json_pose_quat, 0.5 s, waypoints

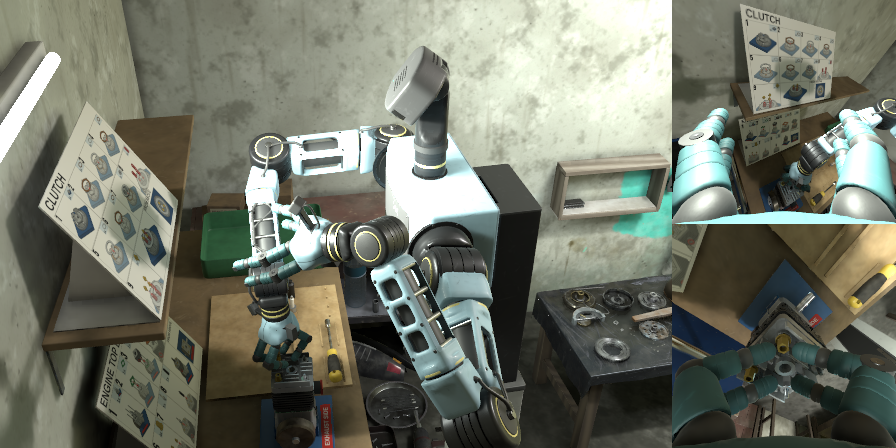R 368 37 206, -6 7 -100, -80 -60 0, 13, tips 19 -14 109, 19 15 109, -19 14 109, -19 -14 109. L 385 204 640, 74 -59 -32, -54 -81 23, 112, tips 19 66 131, 19 -66 131, -19 -66 131, -19 66 131. Base. Camera 399 1167 1305, -11 -83 -55, -99 16 -3
{"right": {"position": [0.368, 0.037, 0.206], "rotation": [0.020, -0.894, 0.446, 0.041], "gripper": 0.013, "thumb": [0.019, -0.014, 0.109], "index": [0.019, 0.015, 0.109], "middle": [-0.019, 0.014, 0.109], "ring": [-0.019, -0.014, 0.109]}, "left": {"position": [0.385, 0.204, 0.640], "rotation": [0.259, 0.796, -0.171, 0.520], "gripper": 0.112, "thumb": [0.019, 0.066, 0.131], "index": [0.019, -0.066, 0.131], "middle": [-0.019, -0.066, 0.131], "ring": [-0.019, 0.066, 0.131]}, "base": [0.000, 0.000, 0.000]}

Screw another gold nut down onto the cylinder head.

{"right": {"position": [0.367, 0.037, 0.206], "rotation": [0.019, -0.905, 0.423, 0.042], "gripper": 0.003, "thumb": [0.019, -0.009, 0.109], "index": [0.019, 0.010, 0.109], "middle": [-0.019, 0.009, 0.109], "ring": [-0.019, -0.009, 0.109]}, "left": {"position": [0.385, 0.204, 0.639], "rotation": [0.259, 0.795, -0.171, 0.521]}}
